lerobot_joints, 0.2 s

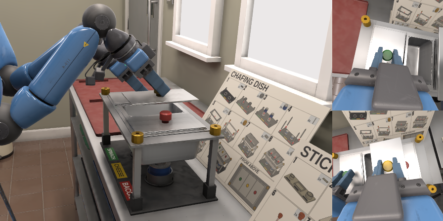R joints 0 11 131 -1 -99 1, 563 -217 260, 68 -1 -73, -1 -100 0, 29. L joints -38 17 110 -25 -90 29, 562 -45 208, 69 -1 -73, -1 -100 0, 29. Torso joints 701. Base. Camera 270 -1021 490, 34 88 -32, 94 -35 4
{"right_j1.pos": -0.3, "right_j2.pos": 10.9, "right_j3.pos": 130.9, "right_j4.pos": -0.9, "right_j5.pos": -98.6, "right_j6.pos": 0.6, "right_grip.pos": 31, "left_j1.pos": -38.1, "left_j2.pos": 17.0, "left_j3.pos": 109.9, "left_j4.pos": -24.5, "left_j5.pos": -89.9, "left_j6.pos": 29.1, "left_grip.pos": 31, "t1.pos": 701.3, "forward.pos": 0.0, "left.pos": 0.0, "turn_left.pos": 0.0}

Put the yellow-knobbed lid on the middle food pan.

{"right_j1.pos": -0.4, "right_j2.pos": 10.9, "right_j3.pos": 131.0, "right_j4.pos": -0.9, "right_j5.pos": -98.7, "right_j6.pos": 0.6, "right_grip.pos": 20, "left_j1.pos": -38.1, "left_j2.pos": 16.9, "left_j3.pos": 109.8, "left_j4.pos": -24.5, "left_j5.pos": -89.7, "left_j6.pos": 29.2, "left_grip.pos": 53, "t1.pos": 701.2, "forward.pos": 0.0, "left.pos": 0.1, "turn_left.pos": 0.0}
